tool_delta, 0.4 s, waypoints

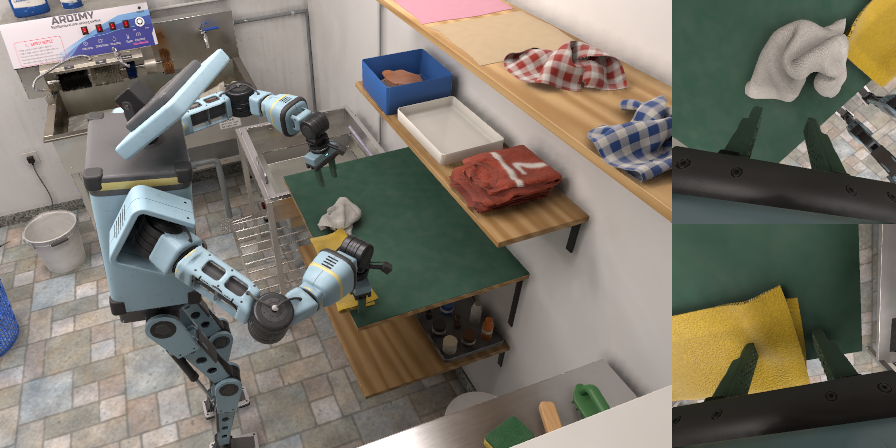R -1 1192 1094, -2 100 8, 29 8 -95, 64. L -83 1059 1525, 14 99 3, -68 12 -72, 49. Base. Camera 2092, -3 64 77, 100 5 0

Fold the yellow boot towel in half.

R501496502500500500489 L500500500500500500500 B500500500
